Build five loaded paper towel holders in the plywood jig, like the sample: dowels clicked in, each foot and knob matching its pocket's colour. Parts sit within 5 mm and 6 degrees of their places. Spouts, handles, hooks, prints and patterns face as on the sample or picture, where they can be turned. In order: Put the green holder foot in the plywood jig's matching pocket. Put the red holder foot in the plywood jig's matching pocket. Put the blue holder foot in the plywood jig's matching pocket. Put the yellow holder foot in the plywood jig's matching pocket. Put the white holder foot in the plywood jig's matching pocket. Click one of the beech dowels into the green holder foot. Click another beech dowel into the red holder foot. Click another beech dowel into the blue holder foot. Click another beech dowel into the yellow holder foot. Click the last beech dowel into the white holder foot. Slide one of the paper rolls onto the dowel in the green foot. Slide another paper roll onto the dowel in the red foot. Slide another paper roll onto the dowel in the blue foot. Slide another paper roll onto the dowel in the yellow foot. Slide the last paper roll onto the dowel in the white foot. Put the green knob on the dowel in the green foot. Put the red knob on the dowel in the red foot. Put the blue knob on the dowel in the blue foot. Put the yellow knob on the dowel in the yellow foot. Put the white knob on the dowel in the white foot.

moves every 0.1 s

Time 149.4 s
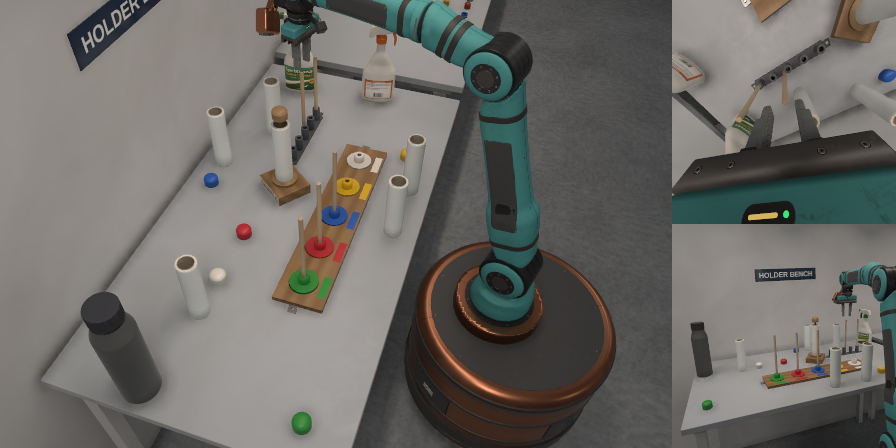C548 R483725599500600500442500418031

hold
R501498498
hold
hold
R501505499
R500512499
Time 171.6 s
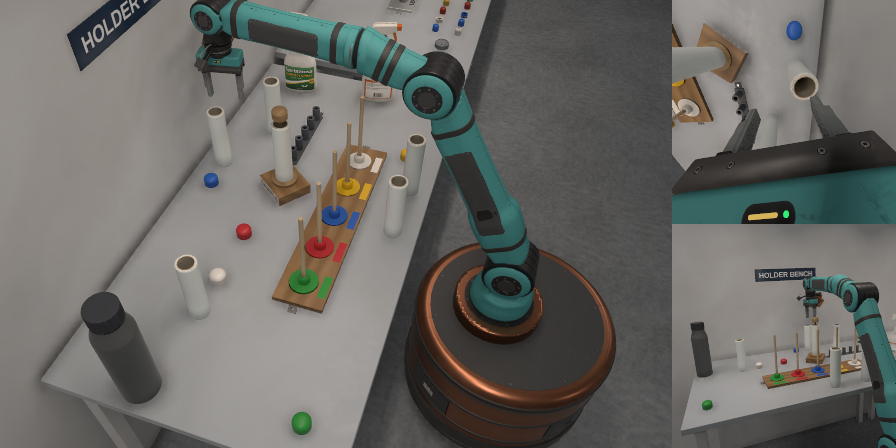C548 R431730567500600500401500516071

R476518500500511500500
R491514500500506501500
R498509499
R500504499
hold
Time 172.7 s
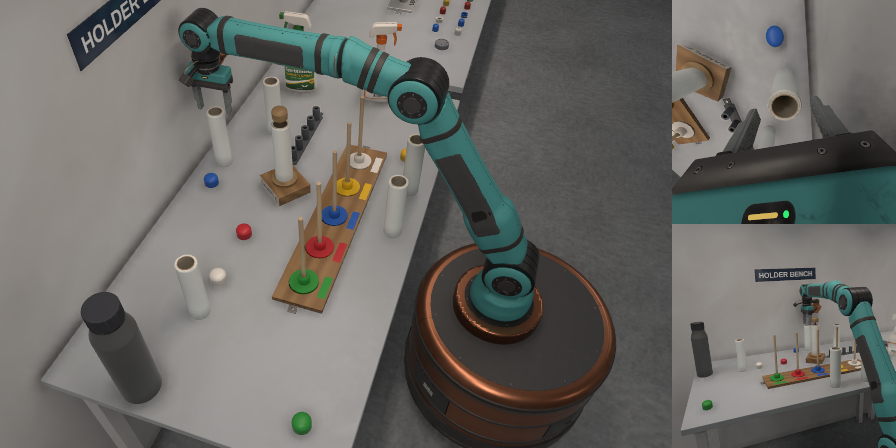C548 R425743567500600500403500526071

R501527500
R501519500
R502510499
R501503499
hold
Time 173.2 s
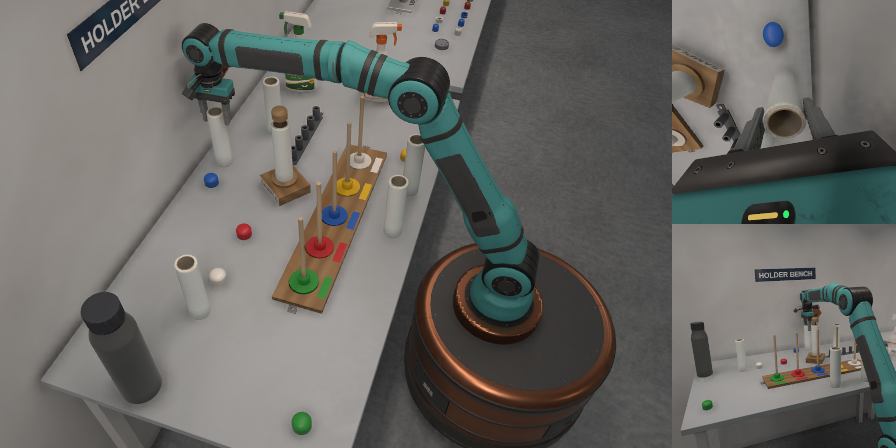C548 R425751568500600500403500526052

hold
R501499499500500500497
hold
hold
R501498500500500500497
hold
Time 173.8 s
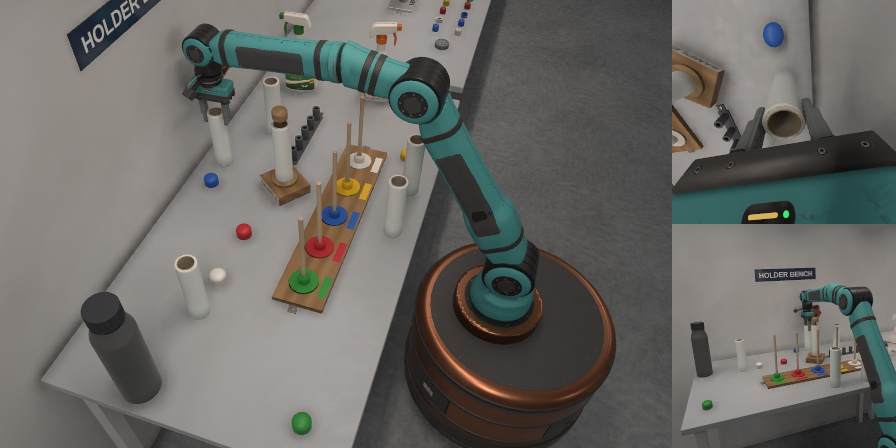C548 R425752567500600500403500526048

hold
R501494498500499500500
R503486495500497500497
R508476486500493500496
R515468473500487500508
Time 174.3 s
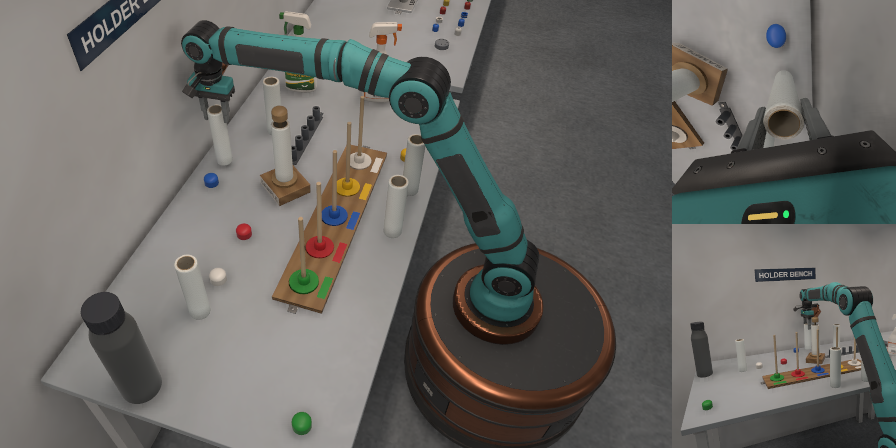C548 R425748566500600500403500523046

R522464461500483500500
R527462454500481500508
R529464451500480500500
R530466449500480500500
R530467449500479500500
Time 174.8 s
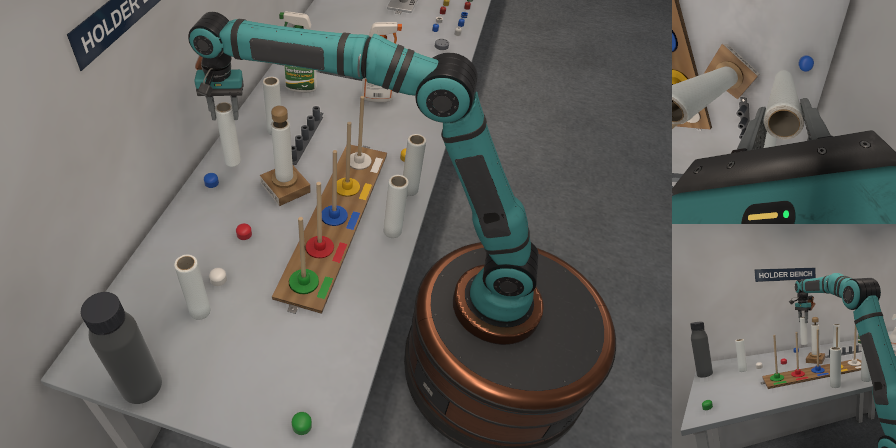C548 R436733547500600500400500494045

R530468449500480500500
R530468449500480500500
R530469448499480500500
R530468448499479500500
R530469448499479500500
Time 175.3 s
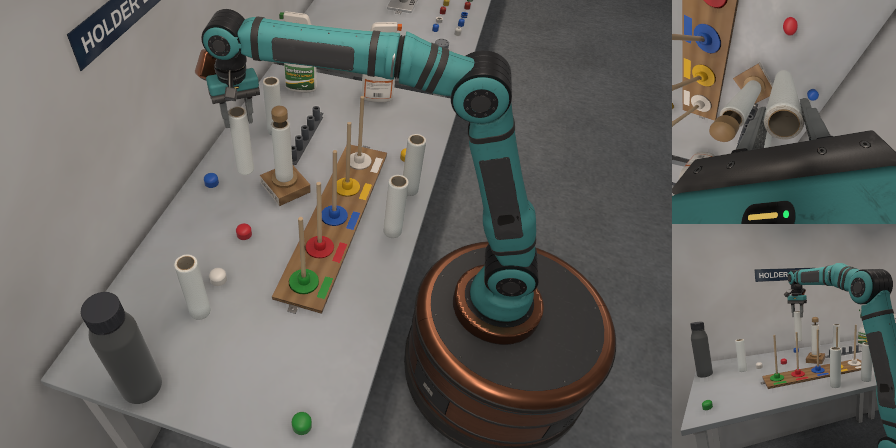C548 R449719524500600500407500464045

R531468448500480500500
R531469448500480500500
R531469449500480500500
R530469449499480500500
R530468449499480500500
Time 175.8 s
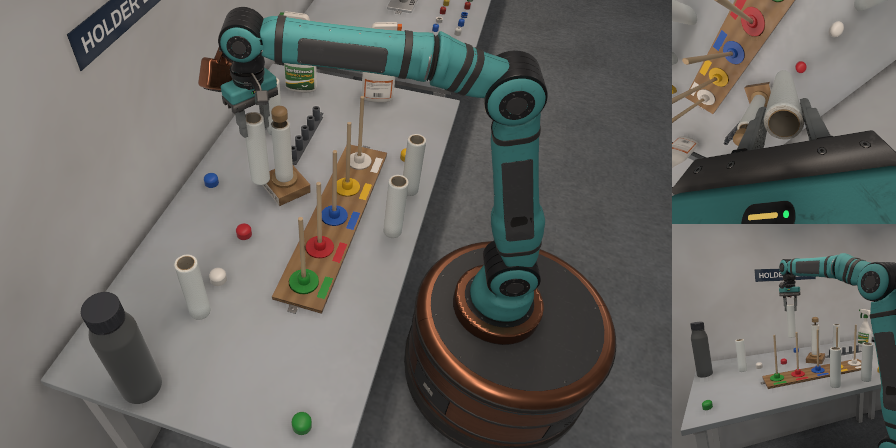C548 R462706501500600501423500437045

R530469449499480500500
R531469449499479500500
R531469449500479500500
R531469449500480500500
R531470448500480499500
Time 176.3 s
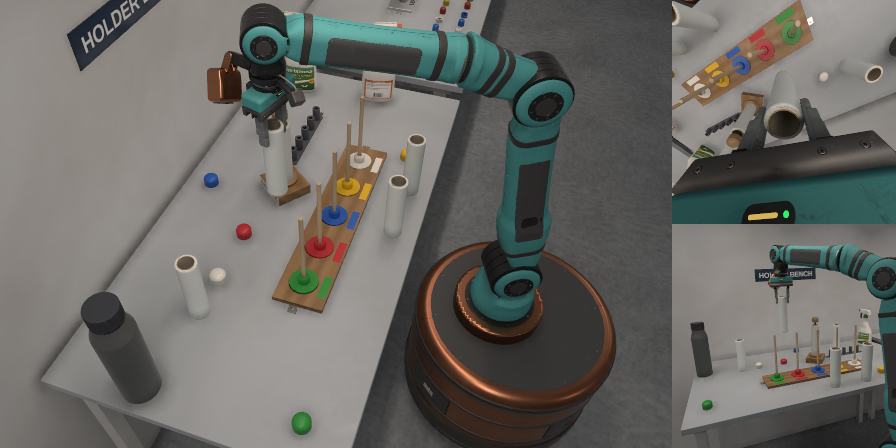C548 R475693478499600501447500415045

R530473449499480499500
R529476451499481499500
R525483458499484500500
R519492469499488500500
R512500481499493500500
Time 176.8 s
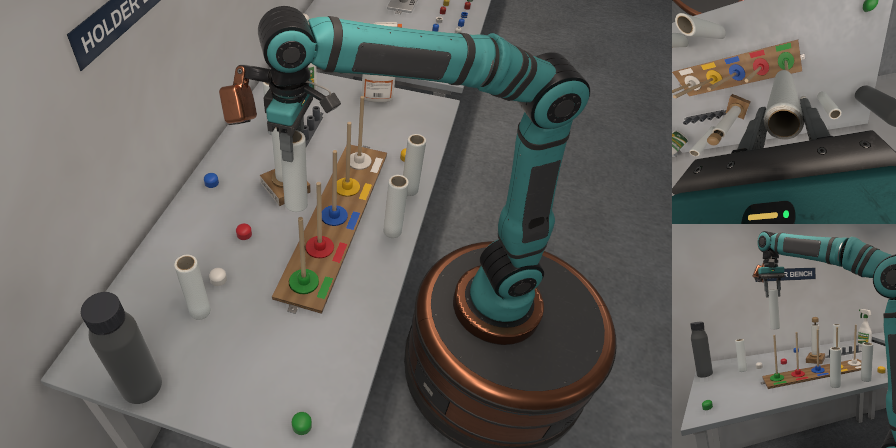C548 R486684457500600501471501404045

R507504492
R503504498500499500500
hold
hold
hold
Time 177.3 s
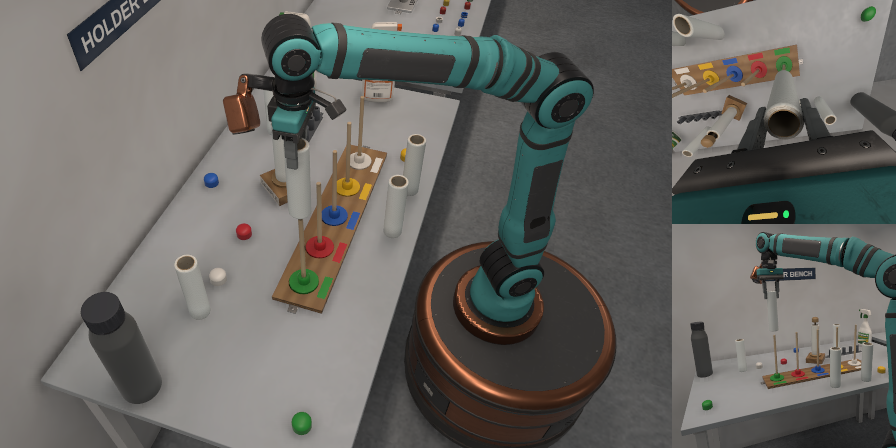C548 R487685455500600500474500403045

hold
hold
hold
R502498502
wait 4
R501508500
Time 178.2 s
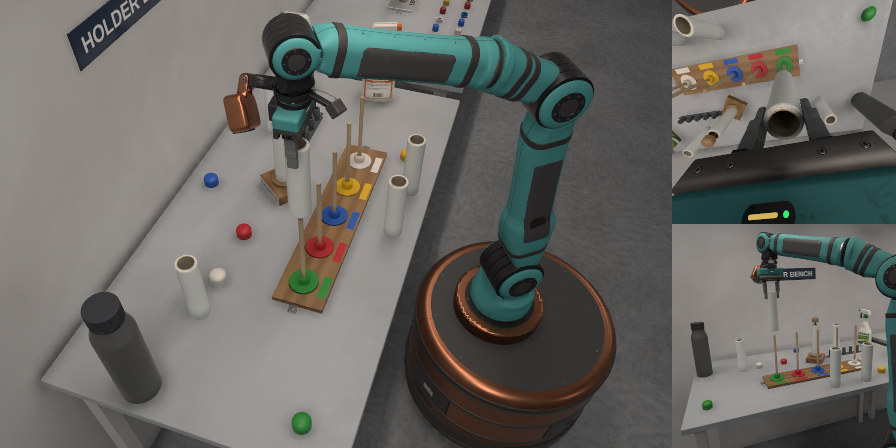C548 R488685455500600500474500403045

R501519500
R501534500
R501545500
R501555500
R501560501
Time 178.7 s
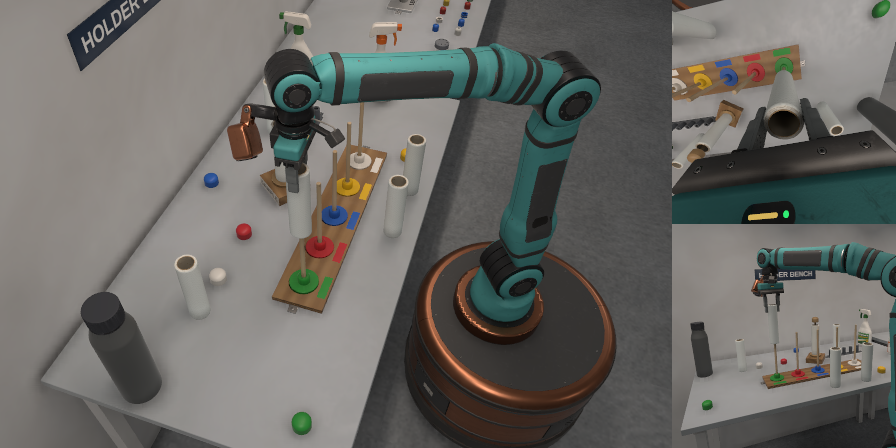C548 R487704455501600501474501403045

R502556501
R502549501
R502544501
R501543501
R501544501
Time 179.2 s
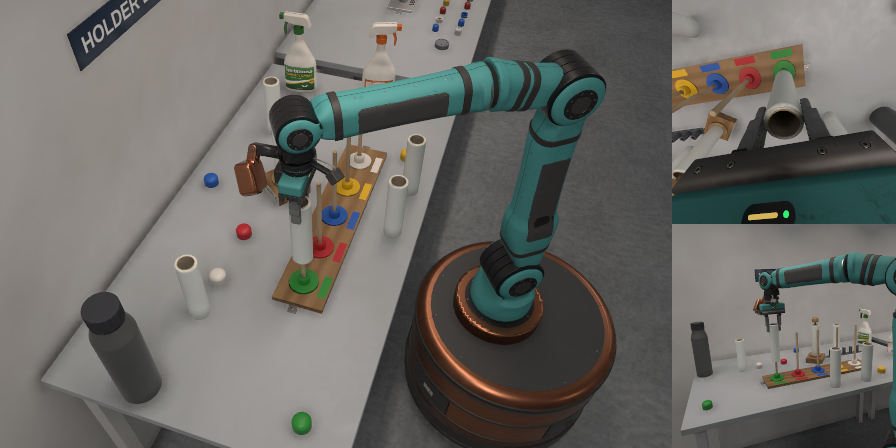C548 R487726455500600500474501403045

R501545500
R501541500
R501534500
R501525501
R502520501
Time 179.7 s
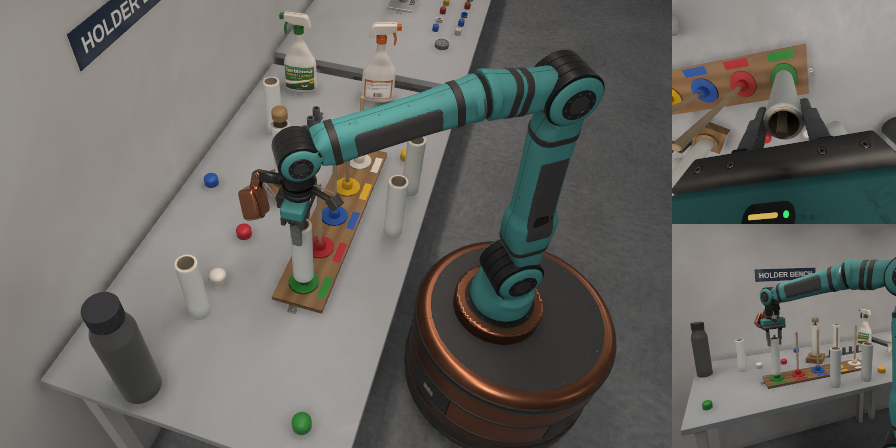C548 R487742455500600500474500403045

R501516501
R501512501
R501507501
hold
hold
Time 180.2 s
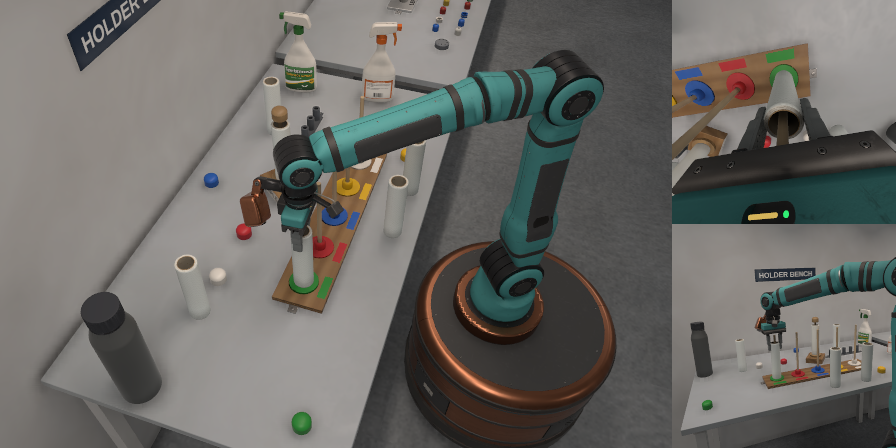C548 R488747455500600500474500403045

R501499500500500500526
hold
hold
hold
hold
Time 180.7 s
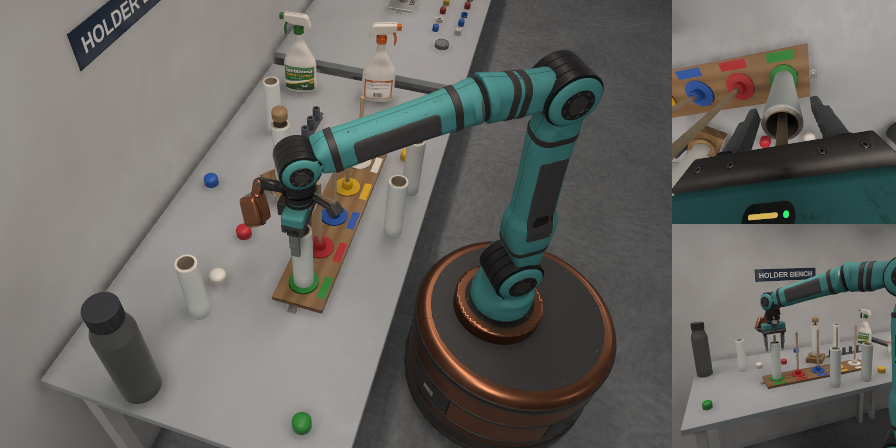C548 R487747455500600500474500403071

hold
R501489501
R501479501
R500468501
R496464501
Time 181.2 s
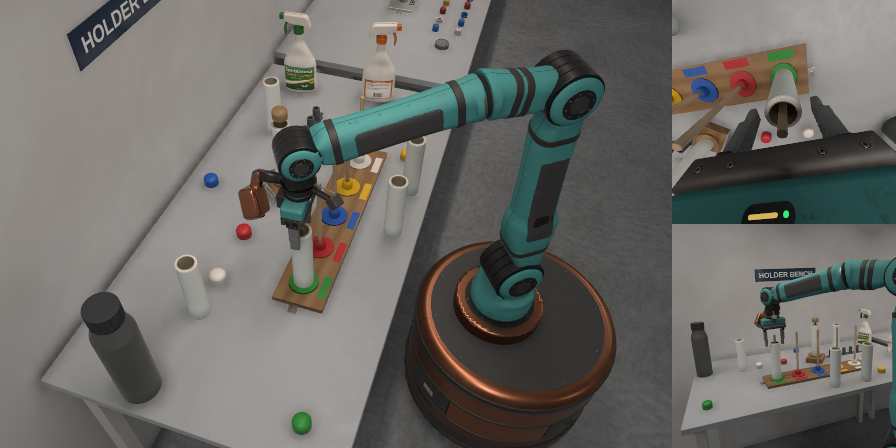C548 R487740455500600500474500403071

R483467503
R468474504
R453485503
R444492499
R440497492
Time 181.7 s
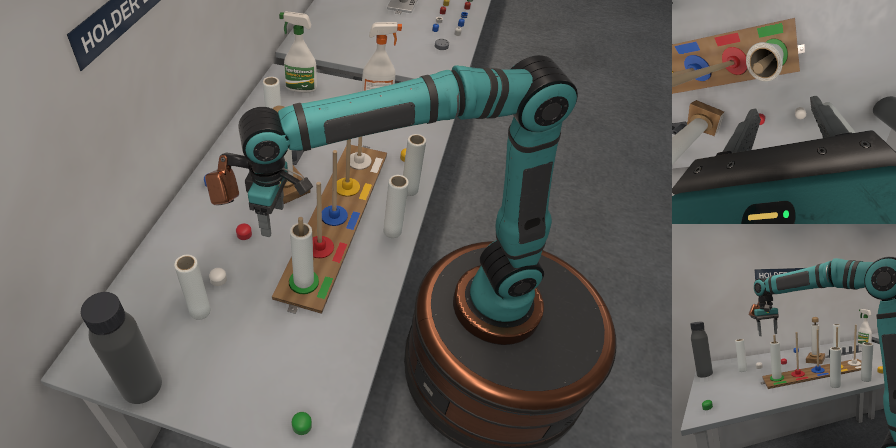C548 R470731456500600500474500403071

R440498485
R442497478
R444497474
R445498472
R446500471
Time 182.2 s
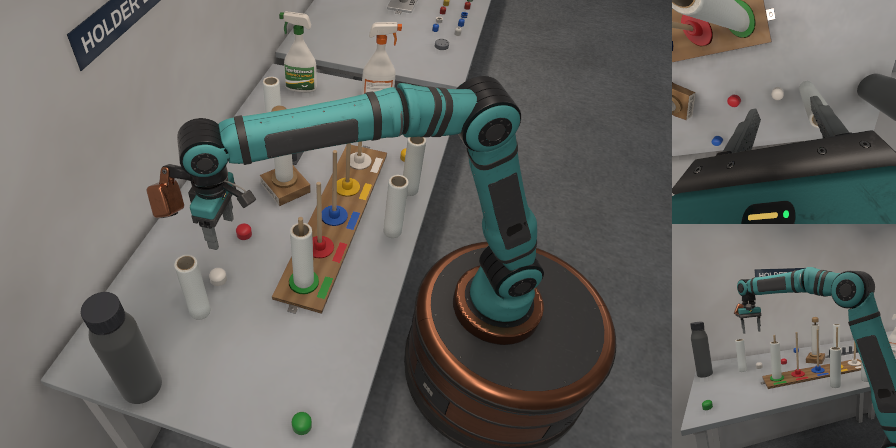C548 R444731445500600501474501403071

R449503472
R455506474
R467510482
R481513490
R493511496
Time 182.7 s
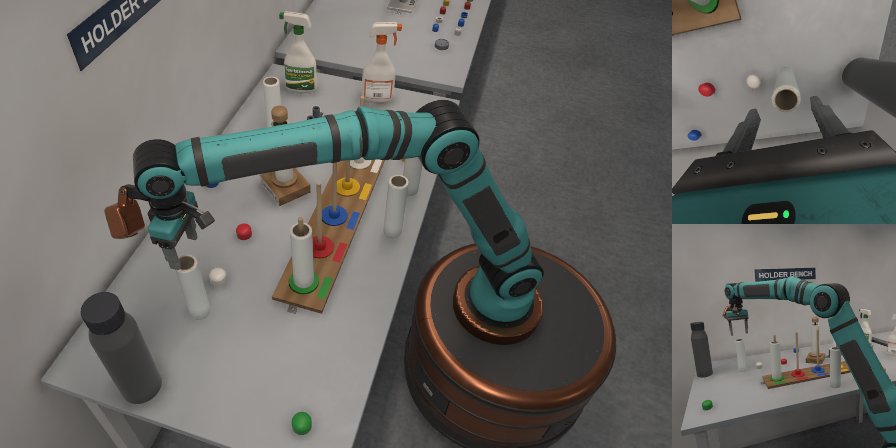C548 R427735437500600501474501403071

R499507499
hold
hold
hold
hold
R501510501
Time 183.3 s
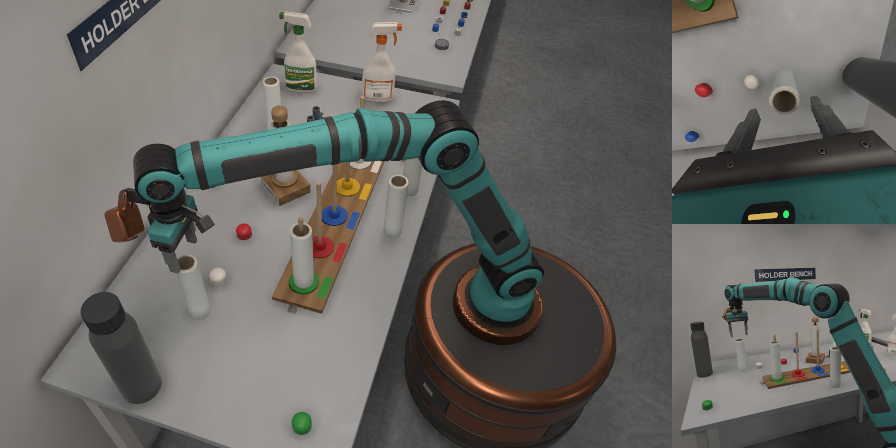C548 R427737436500600500474500403071

R501521501
R501531501
R501531501500500500481
R501526501
R501519501
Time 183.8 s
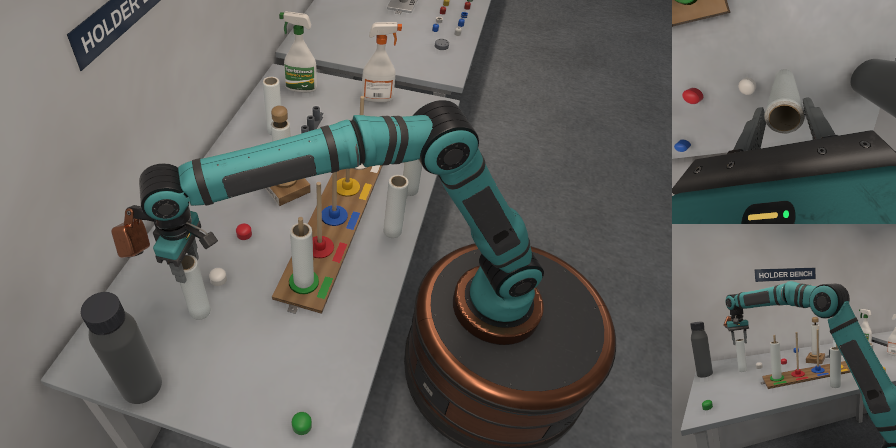C548 R427750436500600501474501403052

R501510501
hold
hold
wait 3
R501498500499500500497
R501498500499500500496
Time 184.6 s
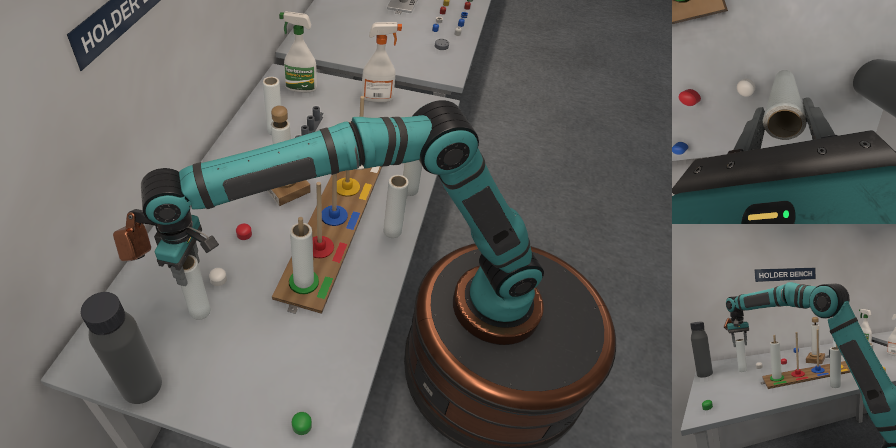C548 R427752436500600500474500403049

R501498501500500500497
hold
R502493501
R502483501500500500497
R506469504500500501496
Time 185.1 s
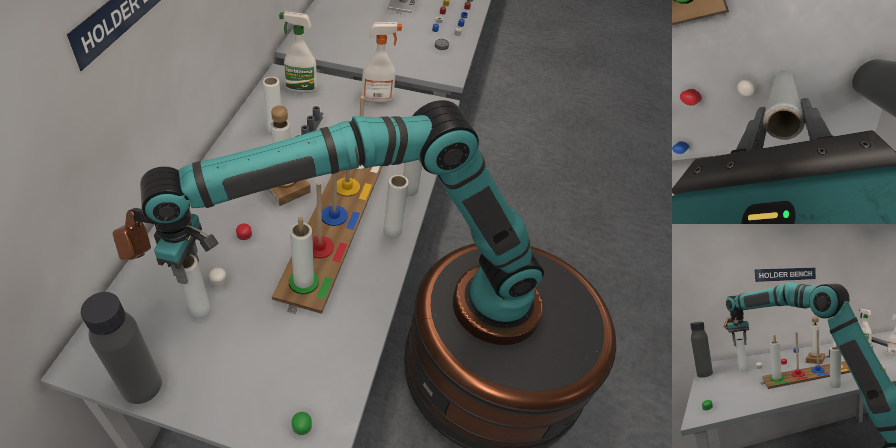C548 R427750437501600500474500403046

R512455508500500501508
R521446514
R529443519500500500508
R535447523
R539451526
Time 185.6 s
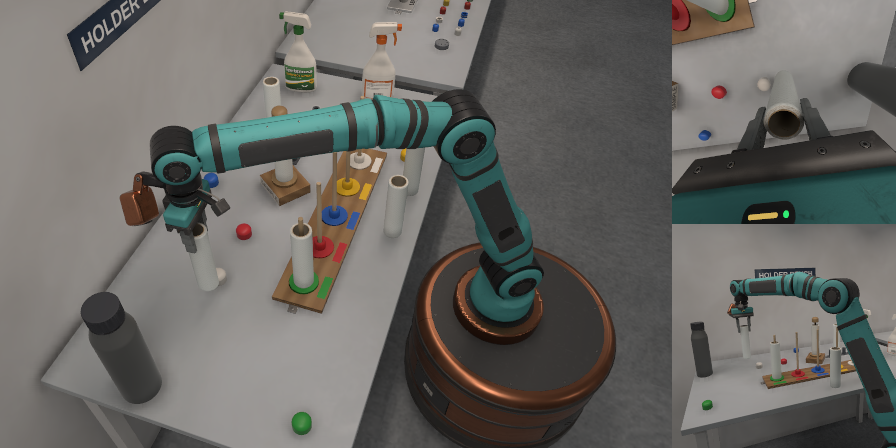C548 R436729443500600500474500403045

R542455528
R544458529
R546460531
R547461532
R548462532
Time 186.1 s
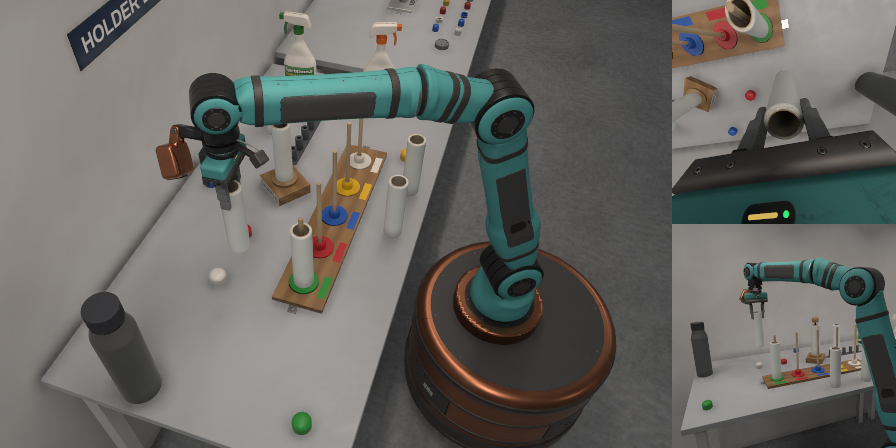C548 R455711455500600500474500403045

R548463532
R548464532
R548464532
R549465532
R549466533
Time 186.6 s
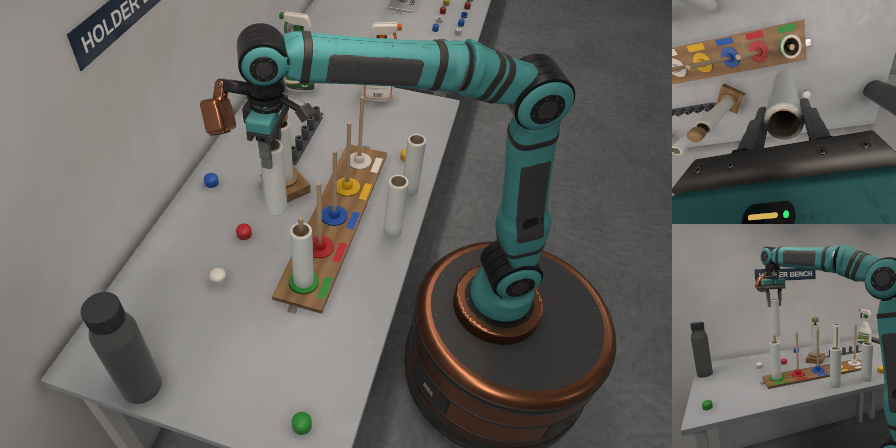C548 R476695469500600500474500403045

R549468532
R547471531
R540478527
R530488520
R519498512
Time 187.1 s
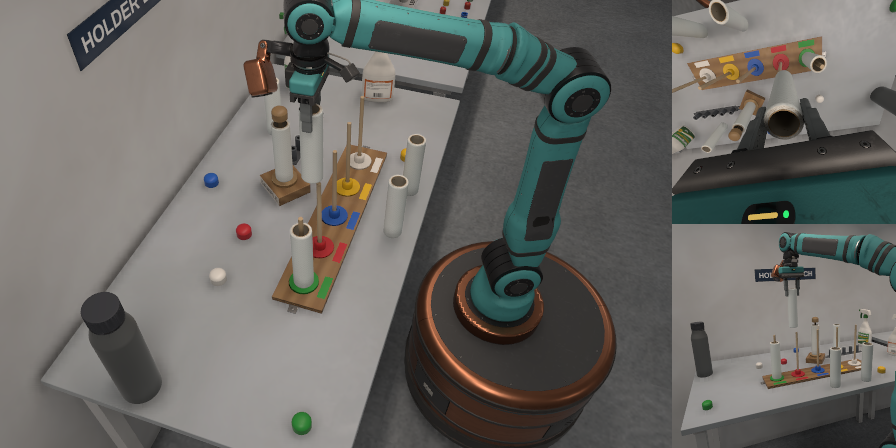C548 R495684481500600500474500403045

R509504506
hold
R501501501
R501500500
hold
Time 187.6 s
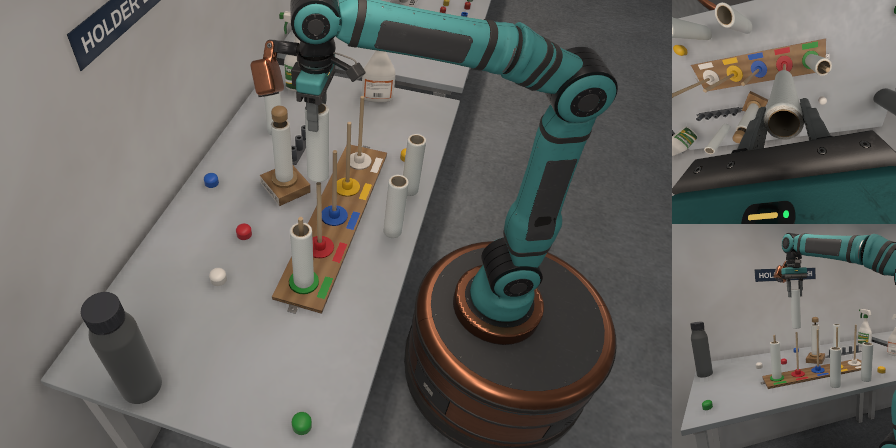C548 R497685483500600500474500403045

hold
hold
R502508500
R502519500
R502534500
R501545500
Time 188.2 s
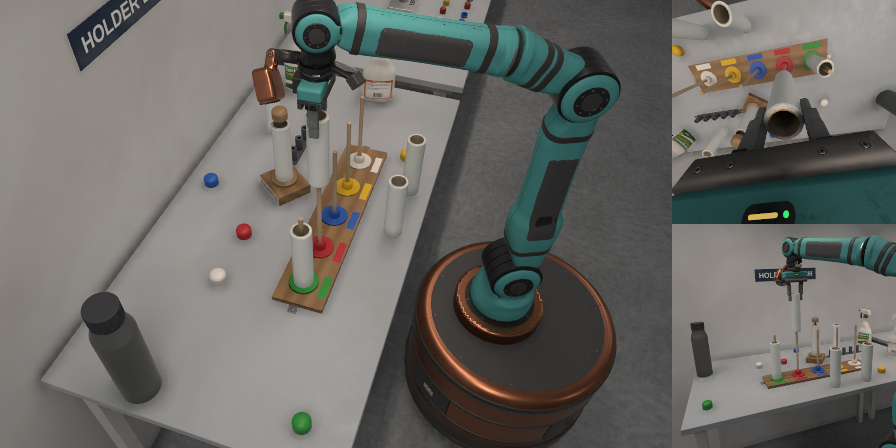C548 R497692483500600500474500403045

R501555500
R501560500
R502556500
R501550500
R501544501
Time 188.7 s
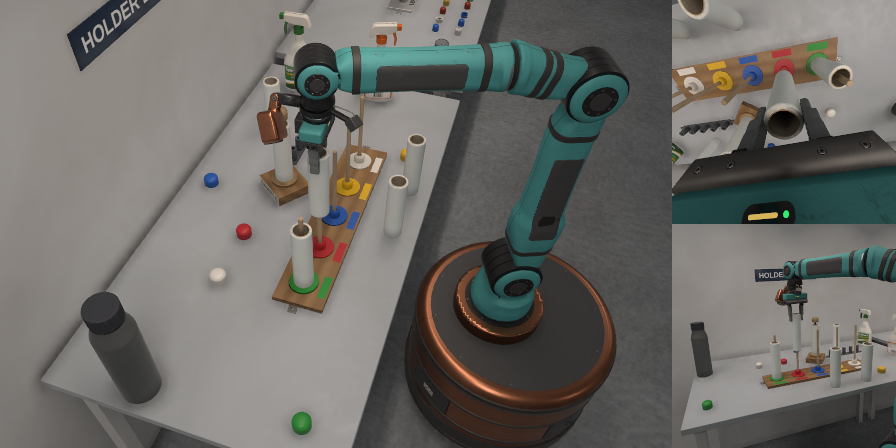C548 R497716483500600500474501403045

R501543501
R501544501
R501545500
R501541500
R501534500
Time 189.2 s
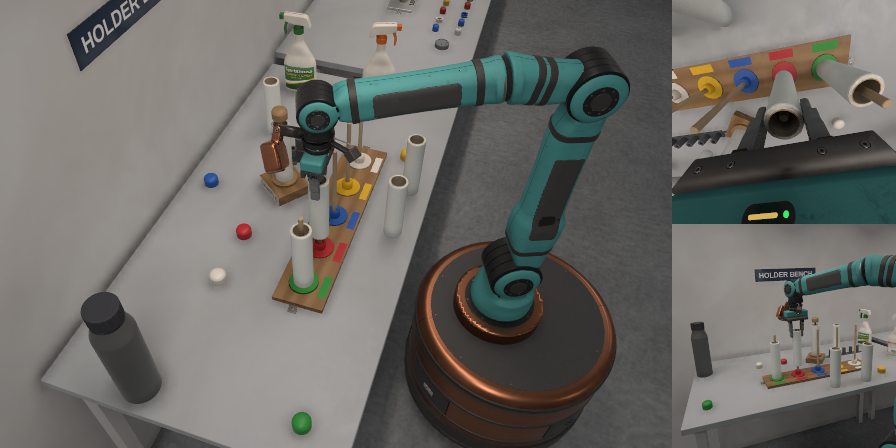C548 R497736483500600500474501403045

R501526500
R501520500
R501516500
R501512500
R501507500
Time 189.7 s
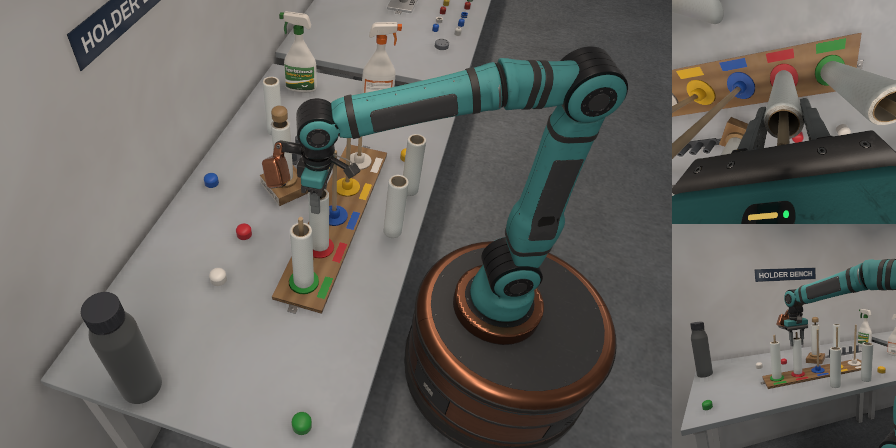C548 R497746483500600500474500403045

hold
hold
R501500500500500500526
hold
hold
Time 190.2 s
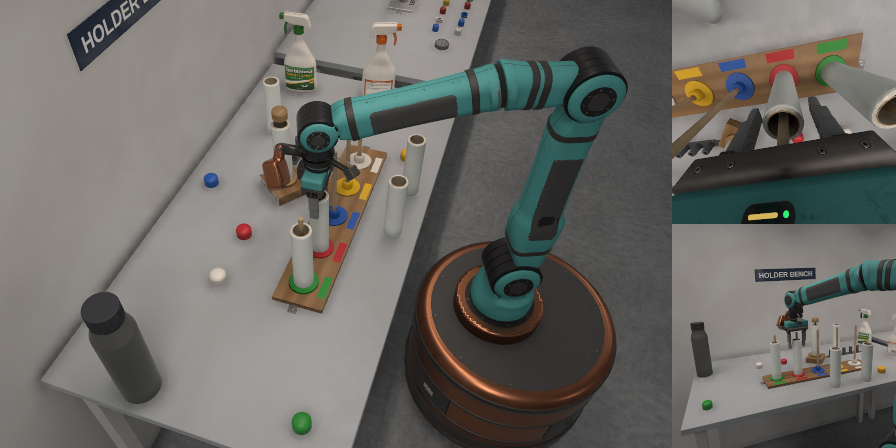C548 R497747483500600500474500403071

hold
hold
hold
hold
R501489501
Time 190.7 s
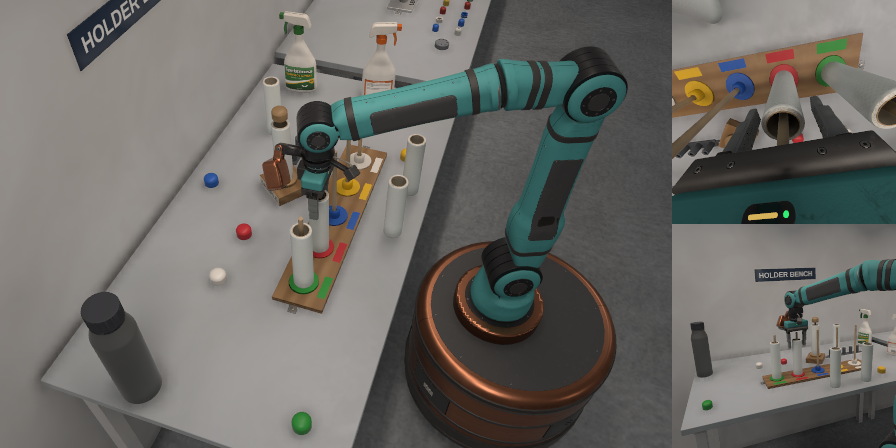C548 R497747483500600500474500403071

R502479501
R503467500
R506463499
R518466497
R533475496
